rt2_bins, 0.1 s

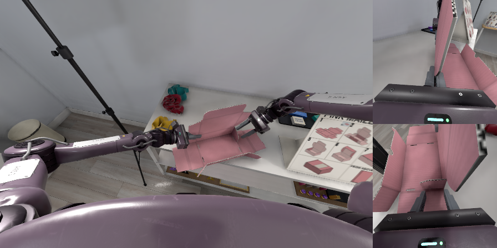R 478 -294 42, -17 65 -74, 97 25 0, 44. L 447 -62 62, 25 -92 -30, -97 -26 0, 3. Base. Head 0 54. Camera 128 -1 611, 58 0 -82, 0 -100 0

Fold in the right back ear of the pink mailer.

0 113 122 131 104 123 118 152 132 123 128 128 127 116 255 128 128 128 128 128
